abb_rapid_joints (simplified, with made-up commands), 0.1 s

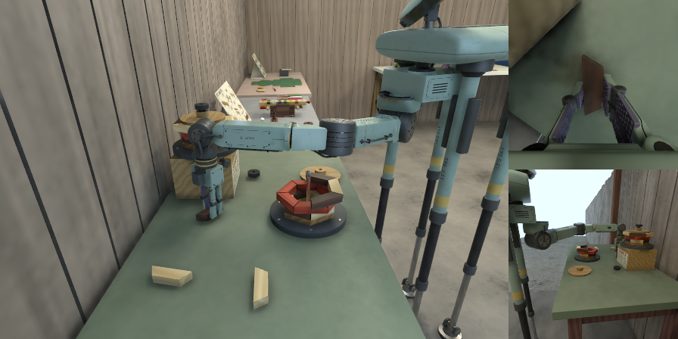R joints -32 98 93 59 82 92 118, 884 33 26, 0 0 -100, -58 82 0, 29. Torso joints 608. Base. Camera 965 868 531, -23 -88 -42, -96 27 -4
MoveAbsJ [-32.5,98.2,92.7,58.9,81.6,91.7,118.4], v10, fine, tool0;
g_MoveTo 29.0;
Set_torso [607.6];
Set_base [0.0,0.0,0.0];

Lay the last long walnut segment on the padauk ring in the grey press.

MoveAbsJ [-33.5,100.6,91.4,60.1,80.1,93.9,116.6], v200, fine, tool0;
g_MoveTo 21.2;
Set_base [0.1,0.0,0.0];
